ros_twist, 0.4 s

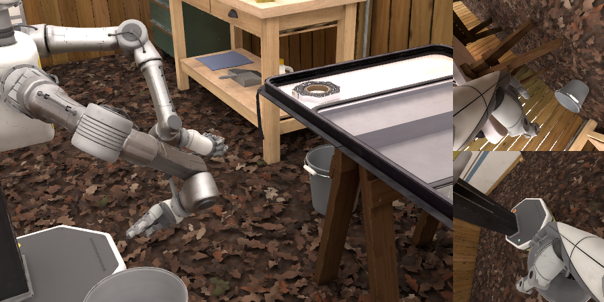R 230 -466 633, -94 -2 -35, 18 82 -54, 53, tips 11 3 134, 16 99 136, 7 47 80, -11 44 71. L 668 -58 610, 80 56 -21, -47 81 35, 39, tips 12 -13 134, 16 -89 136, 7 -47 80, -11 -44 71. Camera -8 -1660 1472, 36 81 -46, 90 -43 -5

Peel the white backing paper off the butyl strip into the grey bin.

finished: true
